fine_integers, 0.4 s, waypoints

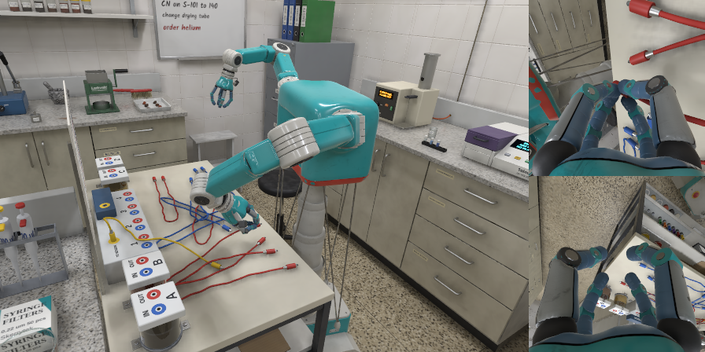R 331 -434 245, 29 0 -96, 0 100 0, 34, tips 0 -24 124, 24 0 123, 0 24 123, -24 0 123. L 322 304 66, -70 -16 -69, 35 77 -53, 4, tips 0 11 120, 2 0 120, 0 -6 121, -16 0 121. Base. Camera 528 1143 649, -24 -87 -44, -97 24 4
33132,-43403,24503,72,28456,54,3379,0,-2364,12371,2351,0,12328,0,2355,12315,-2352,0,12327,32236,30429,6626,-7132,-22895,5158,356,0,1098,11960,221,0,11999,0,-598,12081,-1646,0,12114,0,0,0

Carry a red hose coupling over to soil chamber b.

33142,-43395,24494,71,28456,55,3390,0,-2366,12369,2378,0,12354,0,2368,12347,-2380,0,12354,32490,28619,3873,-5437,-22849,5890,0,0,-807,10554,-2782,0,8996,0,2713,8974,1653,0,9512,1,-1,4
